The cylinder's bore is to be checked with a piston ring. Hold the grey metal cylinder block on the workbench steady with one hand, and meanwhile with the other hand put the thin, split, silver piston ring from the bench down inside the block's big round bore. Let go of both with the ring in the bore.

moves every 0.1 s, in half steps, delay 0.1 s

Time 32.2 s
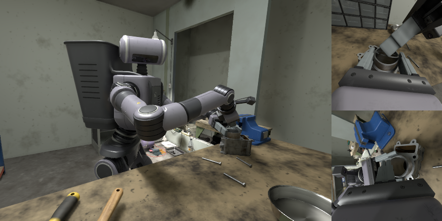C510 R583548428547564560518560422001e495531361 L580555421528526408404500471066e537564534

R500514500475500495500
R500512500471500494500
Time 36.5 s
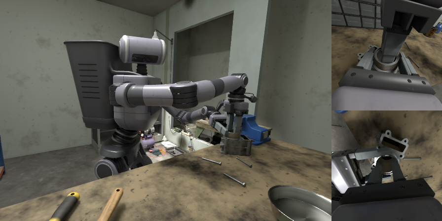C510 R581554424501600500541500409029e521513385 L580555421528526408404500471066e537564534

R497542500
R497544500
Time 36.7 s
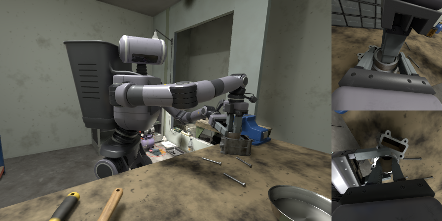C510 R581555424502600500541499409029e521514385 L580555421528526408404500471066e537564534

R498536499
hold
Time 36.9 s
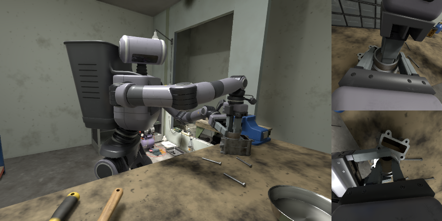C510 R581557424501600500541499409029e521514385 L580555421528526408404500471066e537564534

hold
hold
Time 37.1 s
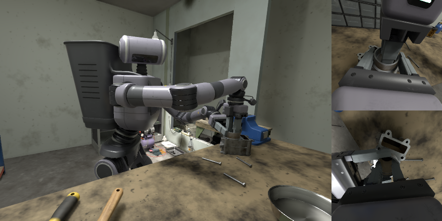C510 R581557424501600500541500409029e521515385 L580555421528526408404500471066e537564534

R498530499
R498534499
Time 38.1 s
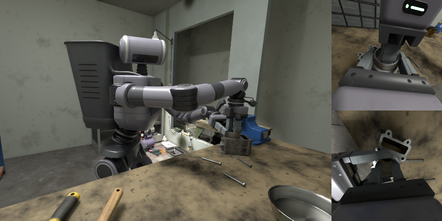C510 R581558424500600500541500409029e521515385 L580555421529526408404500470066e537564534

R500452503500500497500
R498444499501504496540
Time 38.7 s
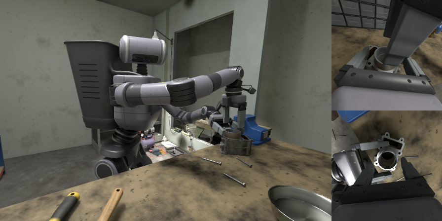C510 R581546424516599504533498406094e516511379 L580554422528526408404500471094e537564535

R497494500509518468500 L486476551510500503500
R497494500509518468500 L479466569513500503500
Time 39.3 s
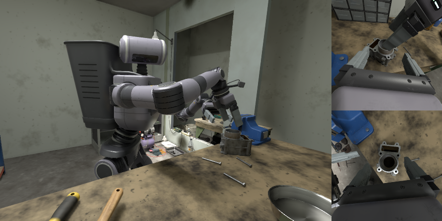C510 R580544424547588506514499401094e507514369 L574544442527540412404500471094e540562548

R498498499503506490500 L482472558513500503500
L487482537
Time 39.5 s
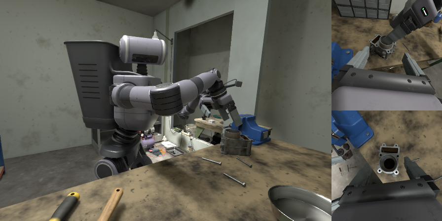C510 R580543424553585505511500401094e506515368 L571540450527545414405500470094e542559553

L493492518
R500500500500500500500 L499496507502500501500
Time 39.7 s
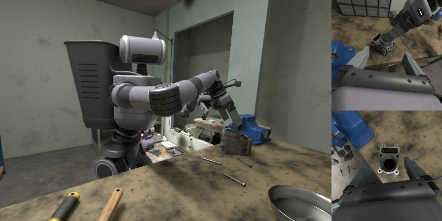C510 R580543424553584506511500401094e505515367 L570539454526546415404500471094e543557556

hold
hold
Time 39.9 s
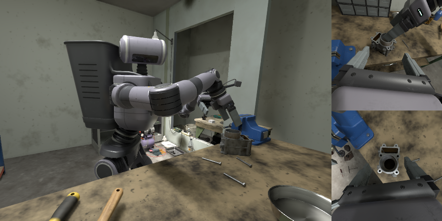C510 R580543424553584506511500401094e505515367 L570539454526547416404500471094e543557557

hold
R507512501
R516526500
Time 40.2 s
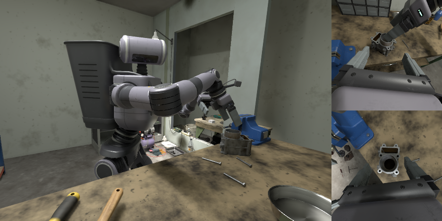C510 R580543424553584506511500401094e505515367 L570539454526547416404500471094e543557557

R520542501
R518552500
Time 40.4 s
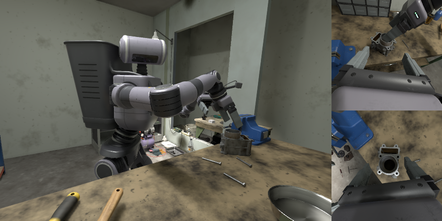C510 R582547424553584506510500401094e506518368 L570539454526547416404500471094e543557556

R514548499
R508536499
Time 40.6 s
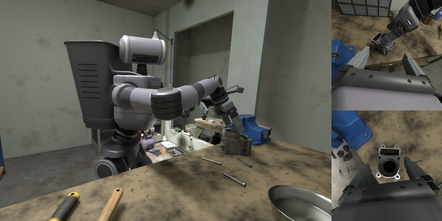C510 R584551424553585506511500401094e506519368 L570539454526547416404500471094e543557556

R504518501
hold
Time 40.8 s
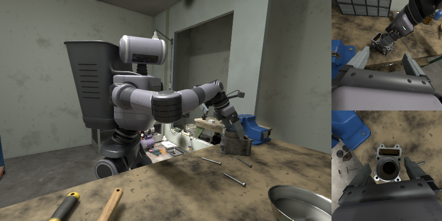C510 R585556424553585506511500401094e506521368 L570539454526547416404500471094e543557556

R500500500
R498500499500500500460
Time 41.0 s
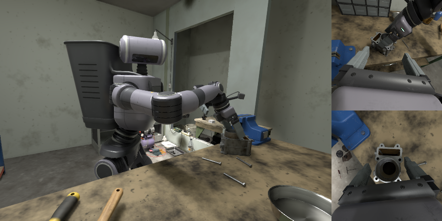C510 R585556424553584506511500401094e506521368 L570539454526547416404500471094e543557556

R498500499500500500460
R500500500500500500460
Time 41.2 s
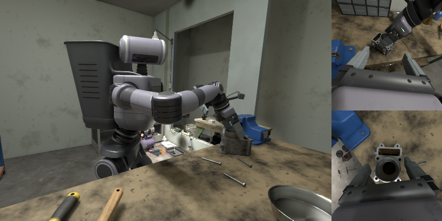C510 R585556424553584506511500401094e506521368 L570539454526547416404500471094e543557556

hold
hold
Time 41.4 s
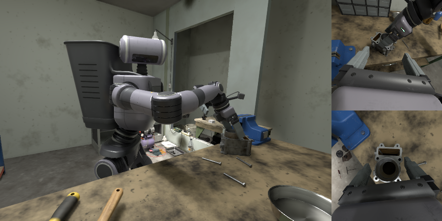C510 R585556424553584506511500401076e506521368 L570539454526547416404500471094e543557556

R500500500500500500460
R500500500500500500490
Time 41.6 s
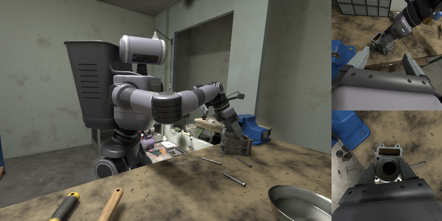C510 R585556424553584506511500401065e506521368 L570539454526547416404500471094e543557556

R500500500500500500490
R500500500500500500490
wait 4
R500482500
R497464497500502500500
R484450479501506498500
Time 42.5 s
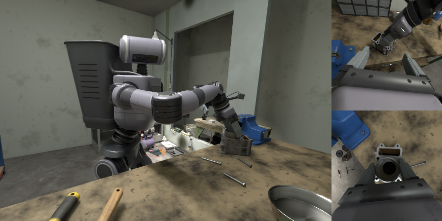C510 R585556424553585505511500401065e506521368 L570539454526547416404500471094e543557556

R465452455500512497500
R450468429500518497500
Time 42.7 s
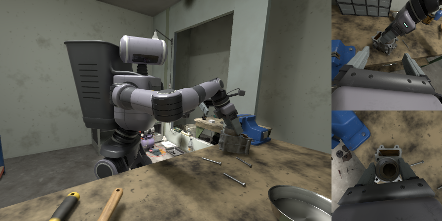C510 R582550421553585504507500400065e503518366 L570539454526547416404500471094e543557556

R439478417498522499500e428488452
R433490412500524500500e418492452
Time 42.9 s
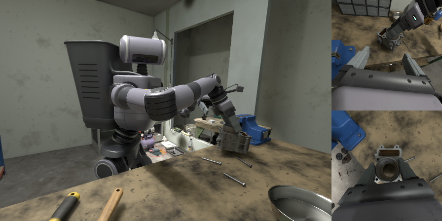C510 R577548412553585500500500400065e496518361 L570539454526547416404500471094e543557557

R432492414500526500500e415496458
R432496414500526500500e413500463
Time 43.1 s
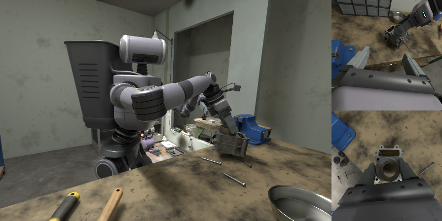C510 R572547405553585497494500400065e491517358 L570539454526547416404500471094e543556557

R433494412498526499500e408496469
R433494412498524499500
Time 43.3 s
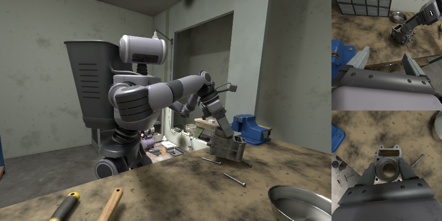C510 R563547394552585490482500402065e477517353 L570539454526547416404500471094e543557557

R434494413500524500500
R434496413500524500500 L499500502
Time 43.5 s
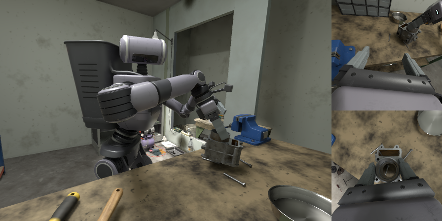C510 R557547386552584487475500403065e472517351 L570539454526547416404500471094e543557557

R434496413500526500500
R433494412498526499500
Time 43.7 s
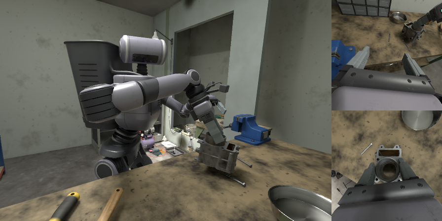C510 R551547377550585482467500406065e462517350 L570539454526547416404500471094e543557557

R434494413498526499500
R433496415500524500500
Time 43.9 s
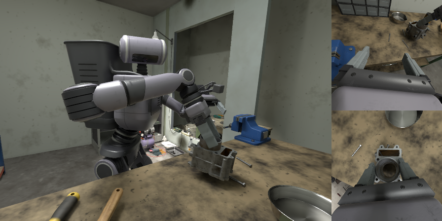C510 R544547367548585478458500409065e452516350 L570539454526547416404500471094e543557557

R433494415500524500500
R433492412498526499500
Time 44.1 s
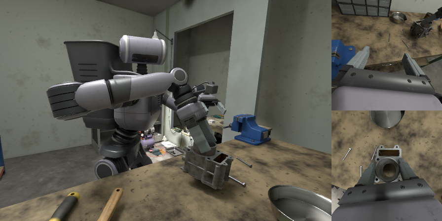C510 R537547358546585473450500413065e443516351 L570539454526547416404500471094e543557557

R433494412498526499500e434502520
R433496415500524500500
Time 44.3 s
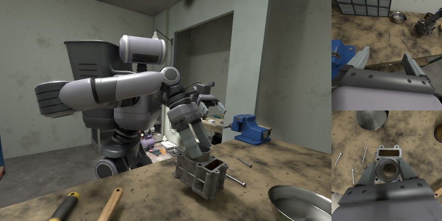C510 R529547348543585469442500419065e435515353 L570539454526547416404500471094e543557557

R436500420500522500500
R456522444500516500500
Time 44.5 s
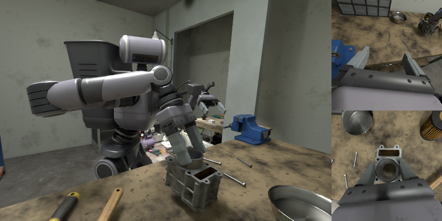C510 R522547339541585465435500424065e429516356 L570539454526547416404500471094e543557557

R478540473500508500500
R492538494
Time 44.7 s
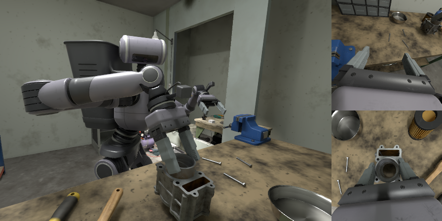C510 R517550332538585463430500428065e424515358 L570539454526547416404500471094e543557557

R496520502
R497508503500502500500
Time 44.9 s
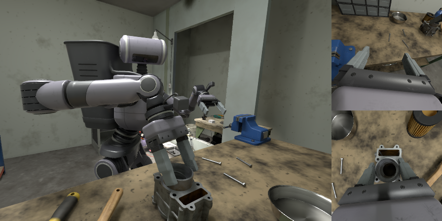C510 R516554331538584462430500429065e423515359 L570539454526547416404500471094e543557557

R500504503
hold
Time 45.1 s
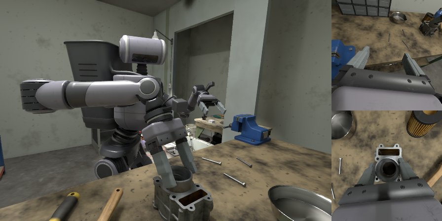C510 R516555331538584461429500429065e423515359 L570539454526547416404500471094e543557557

hold
R502506501503498500529
hold
